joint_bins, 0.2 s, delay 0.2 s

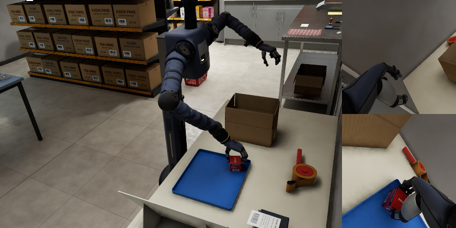R joints 42 70 -95 106 1 -29 68, 414 -331 803, 5 -13 -99, 92 39 0, 51, tips 16 12 125, 21 78 126, 4 78 125, -13 78 122, -27 76 109. L joints 31 95 -45 136 36 -34 59, 460 302 1112, 33 -9 -94, -91 24 -34, 50, tips 15 -14 125, 24 -79 125, 6 -79 125, -10 -40 66, -21 -39 60. Torso joints 809. Base. Camera 723 -1507 1786, -43 76 -49, 89 45 -9

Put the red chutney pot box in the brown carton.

147 144 129 153 161 117 102 97 128 128 128 128 128 128 128 128 128 129 127 127 128 128 128 128 127 128 128 129 127 127 134 128 128 128 128 128 128 128 128 128 128 128 128 128 128 128 128 128 128 128
